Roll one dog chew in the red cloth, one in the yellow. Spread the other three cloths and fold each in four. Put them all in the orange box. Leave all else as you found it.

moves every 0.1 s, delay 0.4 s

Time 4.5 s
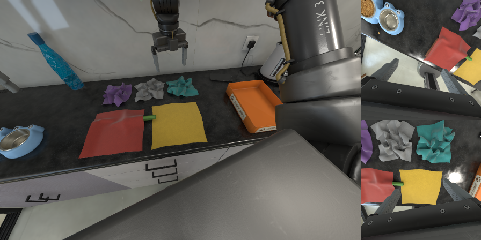C554 R494573375500600500591500541110e547494341 L381553308500600500591500541110e385482245 E476555

hold
B500500494
B500500480
R501500500 L501500501 B500500461
R503500501 L503499502 B500500445
L504499503 B500500438
R503500501 B500500438
B500500448
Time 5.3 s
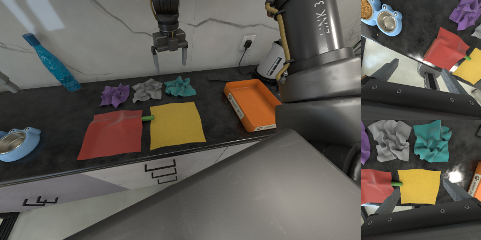C554 R494573375500600500591500541110e548494342 L381554308500600500591500541110e386482245 E476555

B500500464
B500500484
R497499499 L497500497
R497500499
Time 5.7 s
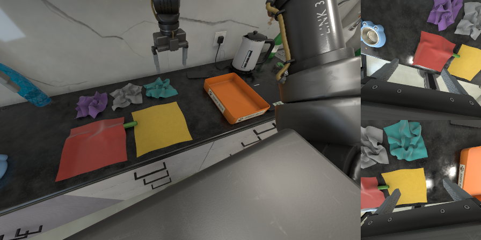C554 R494574375500600500591500541110e547494341 L381553309500600500591500541110e385482245 E476555

hold
hold
hold
hold
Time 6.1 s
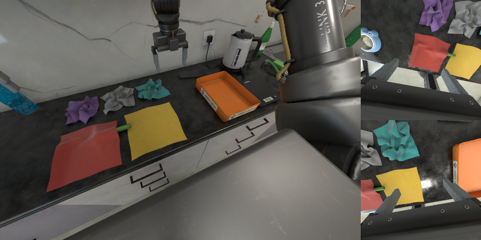C554 R494573375500600500591500541110e547494341 L381553308500600500591500541110e385482245 E476555

hold
hold
E508501
E531502
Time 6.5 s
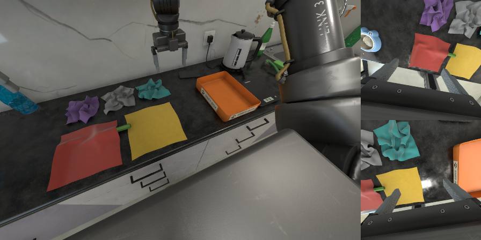C554 R494574375500600500591500541110e547494341 L381553308500600500591500541110e385482245 E476555

E559504
E579505
E577505
E554504
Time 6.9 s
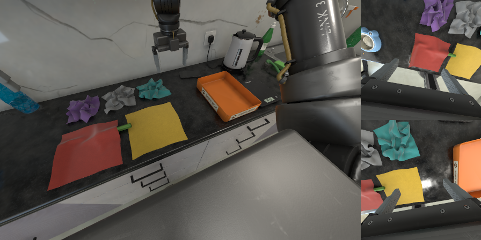C554 R498574376500600500592500538110e550494340 L383553312500600500592500538110e385482249 E478555

hold
hold
hold
hold
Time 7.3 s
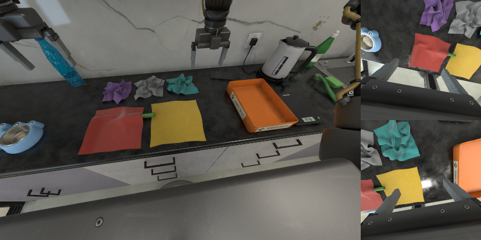C555 R541573371500600500600500509110e579494322 L412553345500600500600500509110e395481283 E495556

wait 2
R491503497500495500496
R481507495500490500491
R473510493500486500500
R469511493500485500489
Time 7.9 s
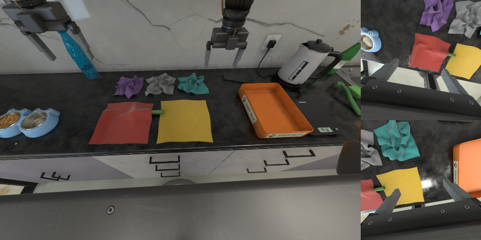C556 R546573370500600500600500506110e583494319 L416553348500600500600500505110e397481288 E497556

R467512492500483500500
R464512491500482500493
R462512490500481500500e475503503
R461513490500480500494e472503502
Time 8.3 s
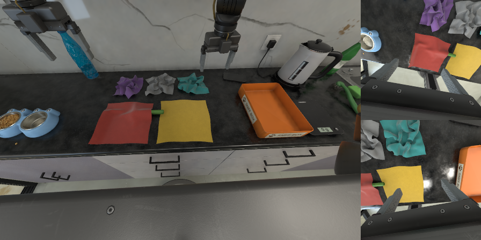C556 R537576368500600500598500521095e578495320 L416553348500600500600500505110e397481288 E497556

R460514490500479500500e471504502
R459515490500479501493e470506502
R459515490500479501500
R460515490500479500493
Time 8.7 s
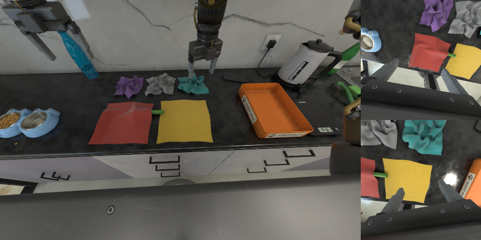C556 R522581364500600500589500545082e568496322 L416553348500600500600500505110e397481288 E497556

R460515490500479500500
R462516490500479500495
R463516490500480501500
R465517491500480501495
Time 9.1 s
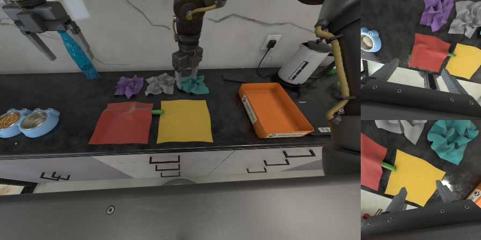C556 R506587360500600500572500569068e555499322 L416553348500600500600500505110e397481288 E497556

R468517492500481500500
R472518492500482500497
R475517493501483500500
R478518494501484501500
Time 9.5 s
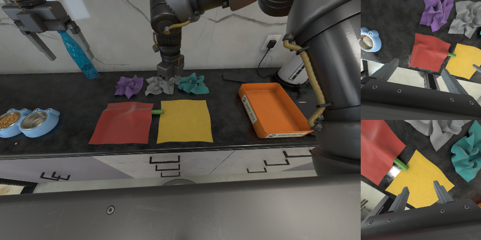C556 R492593356500600500551500586058e543503322 L416553348500600500600500506110e397481288 E497556

R482519495500485500500
R486521495500486500496e487520504
R486524495500486500500e489524506
R487526495500487501500e491525507
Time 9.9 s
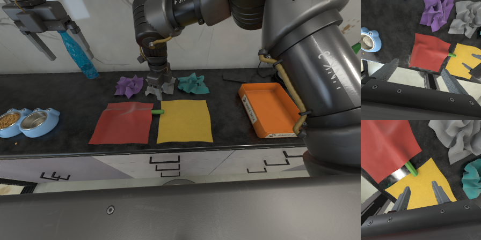C556 R482600354500600500529500596055e533508321 L416553348500600500600500505110e397481288 E497556

R489526496500487500500e491525505
R491525496500488500497e491524504
R492520497500490500500e492519502
R493516497500493500500e494515501
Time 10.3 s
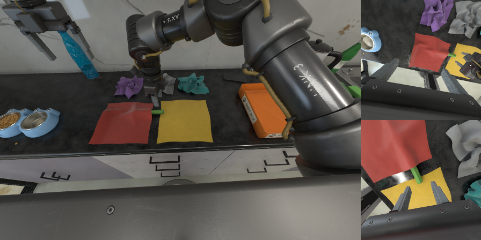C556 R476610352500600500511500599051e528517322 L416553348500600500600500505110e397481288 E497556

R496510498501496500500
hold
hold
hold
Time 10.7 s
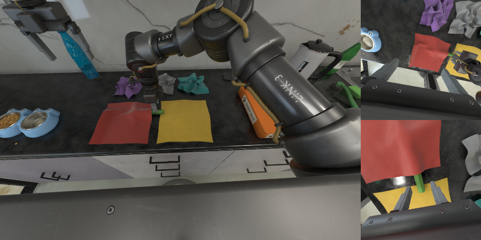C556 R473618350500600500496500600048e525525323 L416553348500600500600500505110e397481288 E497556

hold
R500504500
R499508500
R498512499499500500500
R498514499499501501497
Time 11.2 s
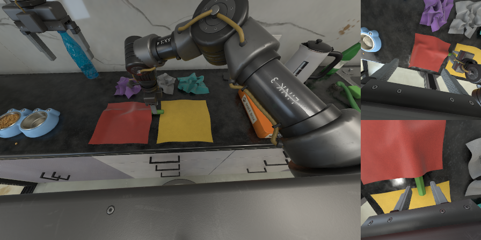C556 R472619350500600500495500600048e525525324 L416553348500600500600500506110e397481288 E497556

R499514499
R499514499500501500497
R499510499
R499507499
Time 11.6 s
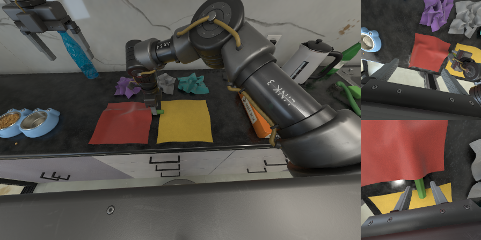C556 R472623350500600500496500600047e524529324 L416553348500600500600500505110e397481288 E497556

hold
R500501500
hold
R500500500500500500493
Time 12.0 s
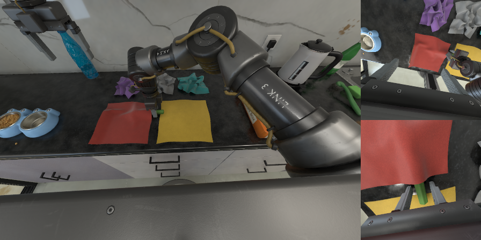C556 R471628350500600499497501600044e523532324 L416553348500600500600500505110e397481288 E497556

hold
hold
hold
R501500500500500500493
hold
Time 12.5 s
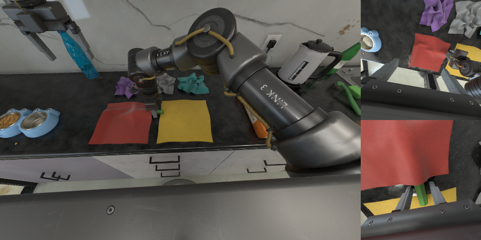C556 R471628350500600499497501600037e523532324 L416553348500600500600500505110e397481288 E497556

R501500500500500500493
hold
hold
hold
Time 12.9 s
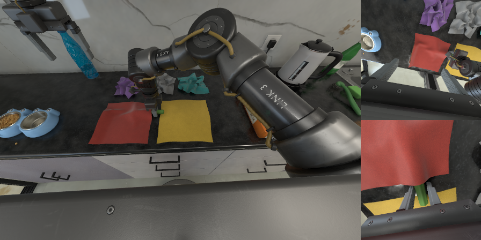C556 R471628350500600499497501600030e523532324 L416553348500600500600500505110e397481288 E497556

R500499500500500500493
hold
hold
R500500500
R500500500500500501493
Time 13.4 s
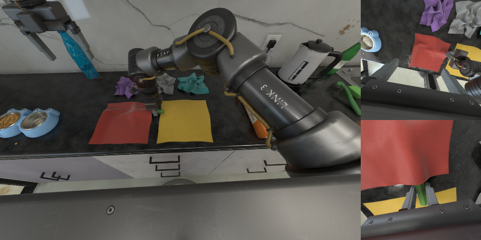C556 R471628350500600499497501600022e523532324 L416553348500600500600500505110e397481288 E497556

R500500500500500501504
hold
R500500499500500500504
hold
hold
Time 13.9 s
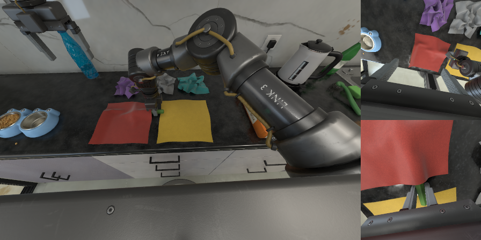C556 R471628350499600499497501600020e524532325 L416553348500600500600500505110e397481288 E497556

hold
hold
hold
R502499500
R504498501
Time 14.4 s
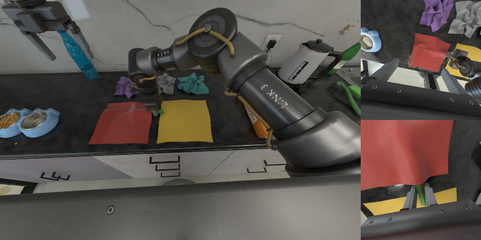C556 R471628350500600499497501600020e523532324 L416553348500600500600500505110e397481288 E497556

R507498501
R508498500501500500500
R510498500
R511498500
R513499500
R515500501
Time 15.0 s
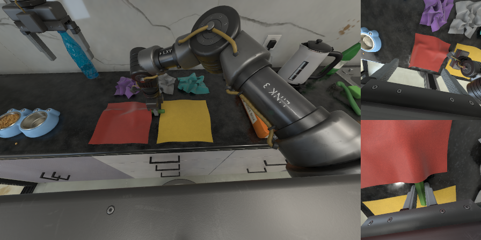C556 R473627350500600500496500600020e526531325 L416553348500600500600500505110e397481288 E497556

R517500501
R519499501499499500500
R521499500
R522499501
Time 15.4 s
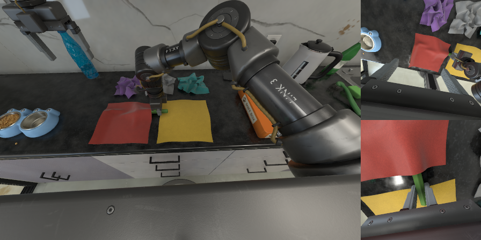C556 R478627350500600501496499600020e531530328 L416553348500600500600500505110e397481288 E497556

R522500500
R522500500
R522500500500499499500
R522499501
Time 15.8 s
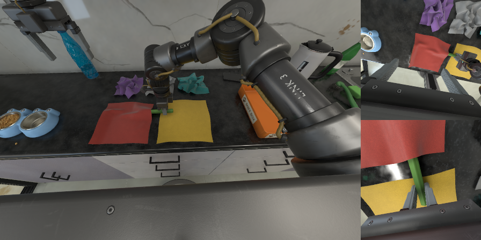C556 R486627350500600500496500600020e538529330 L416553348500600500600500505110e397481288 E497556

R521499501
R520499500
R520499499
R520498497
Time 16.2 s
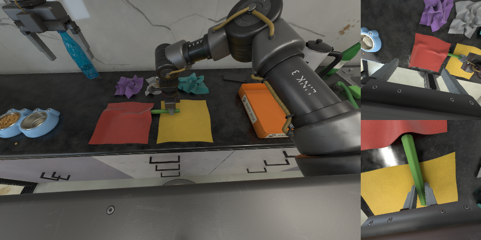C556 R494627351500600500495500600020e546527332 L416553348500600500600500505110e397481288 E497556

R520497497
R519496496
R516497495
R513497495
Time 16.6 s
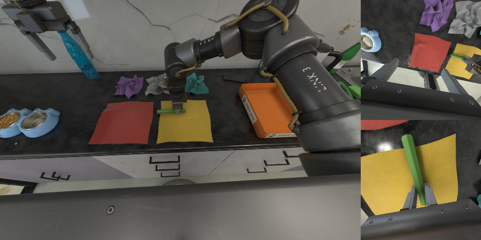C556 R502627350500600500495500600020e553526334 L416553348500600500600500505110e397481288 E497556

R508498497
hold
hold
hold
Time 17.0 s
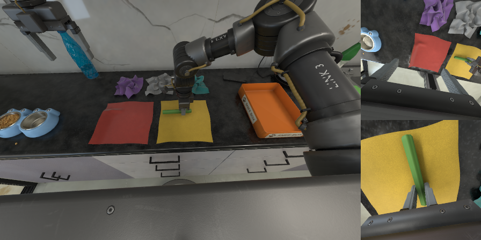C556 R509626349501600500495500600020e560525334 L416553348500600500600500505110e397481288 E497556

R503500494
R506500488500501501500
R509500483
R511500480e511494499
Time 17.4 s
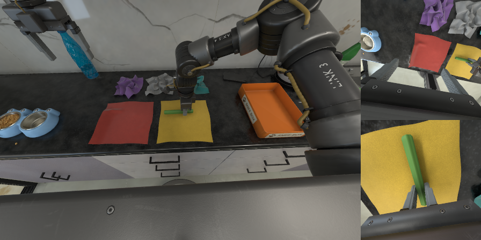C556 R510625349501600500495500600020e561525334 L416553348500600500600500506110e397481288 E497556

R511500478500501500500e510495499
R511500478e510495499
R510500479500501500500e511499500
R510500481500501500500e509499500
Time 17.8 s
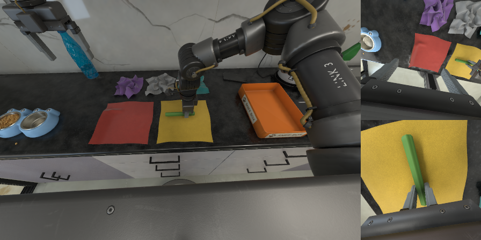C556 R513626343500600500496500600020e565524334 L416553348500600500600500505110e397481288 E497556

R508500484
R506501488
R503502492
R502504495
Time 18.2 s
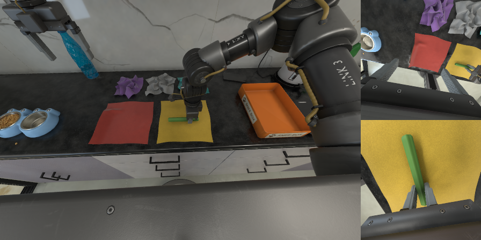C556 R517626335500600500497500600020e569523334 L416553348500600500600500506110e397481288 E497556

R501504497
R501504498
R500503499
hold
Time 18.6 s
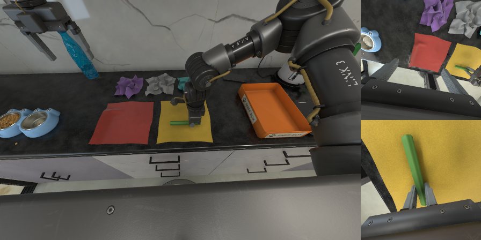C556 R518627331500600500498500600020e570523334 L416553348500600500600500505110e397481288 E497556

hold
hold
R501499500500500500509
R501499500500500500516
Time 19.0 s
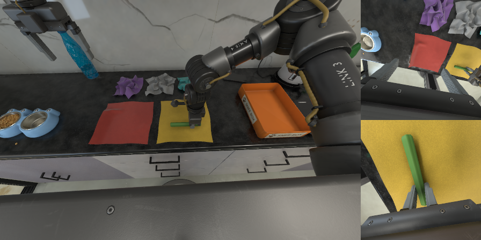C556 R518628331500600500497500600020e570524335 L416553348500600500600500505110e397481288 E497556

hold
hold
hold
hold
hold
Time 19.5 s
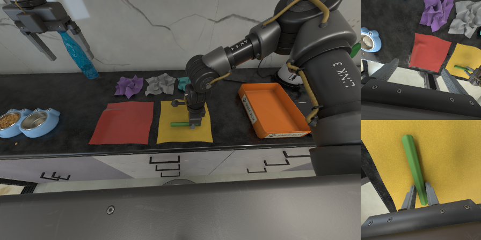C556 R519628331500600500497500600036e570524335 L416553348500600500600500505110e397481288 E497556

R501493499 L506504497500505500496
R501487499 L513509494500511500491
R501482499 L519513492500516500500
R500481499 L521514491500518500494
R501483499 L523516490500519500500
R501488498499499499500 L524517489500519500494
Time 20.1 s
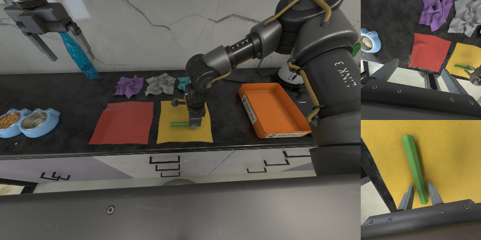C556 R519626330500600500497500600036e571523334 L418555347500600500600500499101e397482288 E497556

R502493497 L528520488500519500500
R503496497500499500497 L530522487500519500492e503504507
R505499495 L533526484500519499500e505505509
R506499493 L537529482500519499492
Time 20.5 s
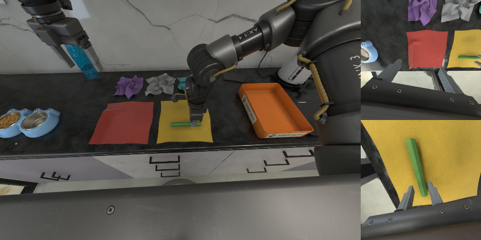C556 R519619330500600500497500600036e572518333 L427561344500600500597500474089e396483289 E497556

R507499491 L540532480500520500500
R507499490e504495498 L542535479500521500492
R508500490 L542536479500521499500
R508500489500499500500 L543537478499520499492
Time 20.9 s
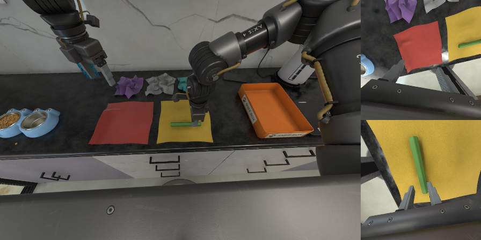C556 R521618328500600500496500600033e573517332 L440570338500600500587500450073e398485292 E497556

R508499488 L542537478499520500500e531512526
R508499488 L542537479500520500493e536512526
R509499489 L539536480500519499500e537515525
R508500489 L536534482500518499495
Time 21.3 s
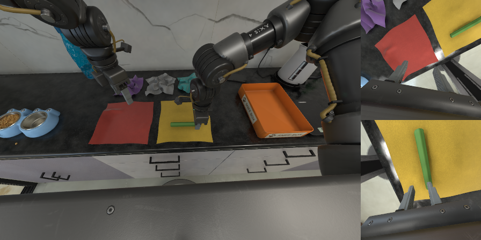C556 R524618324500600500496500600033e575516332 L456585330500600500570500428057e405490302 E497556

R506500489 L532533483500517499500
R504500491 L528530486500516500496
R504501492 L523528488500515500500
R503503493 L521527489500515500496
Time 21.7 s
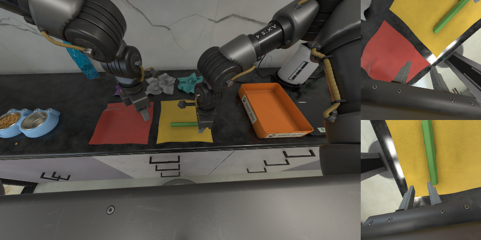C556 R527618320500600500495500600033e577515331 L471599322500600500549500413045e420496312 E497556

R503506492 L518526490500514499500
R502509493 L517526491500513499497e524519510
R502510494 L515524492500512500500
R502510494 L514523493500512500500
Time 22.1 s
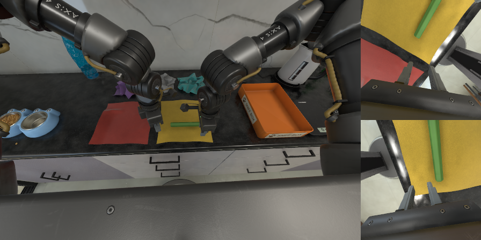C556 R528618317500600500495500600033e578515331 L481610317500600500529500404037e432503319 E497556

R502509494 L513519494500510500500
R502508496 L510515495501508500500
L505508497
L501503499500502500497
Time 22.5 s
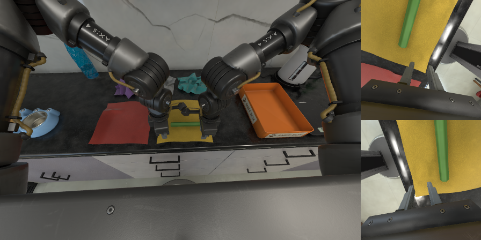C556 R529622314500600500495500600033e577518332 L488620313500600500512500401034e441510322 E497556

L500500500500500500497
hold
hold
hold
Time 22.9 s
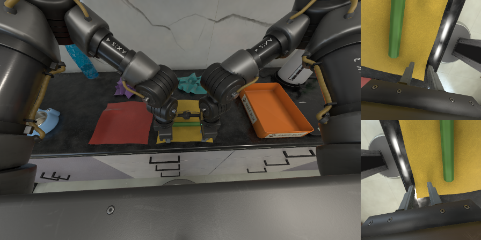C556 R530624313500600500495500600033e576520333 L490624312500600500505500400031e445514324 E497556

hold
R500503500 L499502500
R500505501 L499505502
R500508502 L499507503
R499508503500501499500 L500508504499500499500
R499508502 L500507503
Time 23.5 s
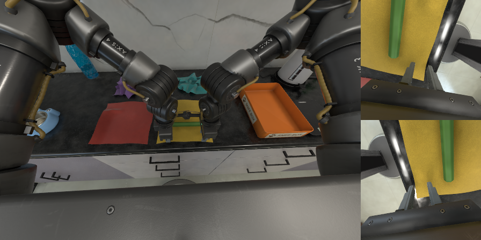C556 R530624313500600500495500600033e577520333 L490624312500600500505500400031e445514324 E497556

R499506502 L500506502
hold
L500501500
hold
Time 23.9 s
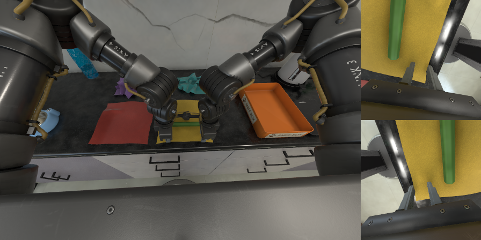C556 R530627314501600500496500600033e575523334 L490627313500600499505499400031e444517325 E497556

hold
R500500500
R500501500 L500501500
R500502500
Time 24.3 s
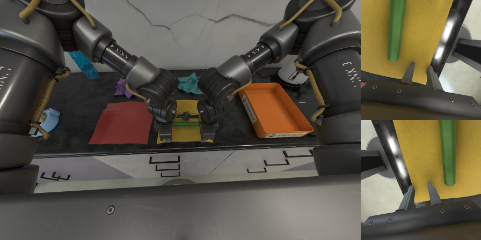C556 R530628314501600500496500600033e575524334 L490628314500600499505499400031e444518325 E497556

R500502500 L500502500
R500503500 L500503500
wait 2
R500502500
hold
R500502500500500500494 L500502500500500500496
hold
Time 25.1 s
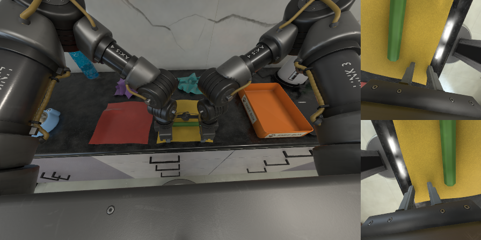C556 R530628315501600500496500600033e575524335 L490628314500600500505500400031e445518326 E497556

hold
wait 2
L500503500
R500503500500500500495 L500503500500500500494
hold
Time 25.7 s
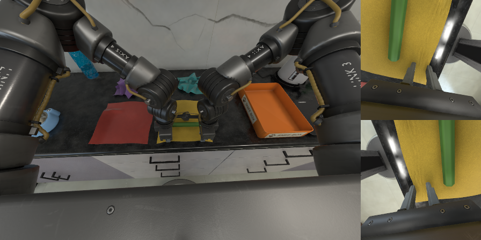C556 R530628314501600500496500600027e575524335 L490628314500600500505500400027e445518325 E497556

L500502501
R501502500
R501502500500500500495 L500502501500500500495
L500503500
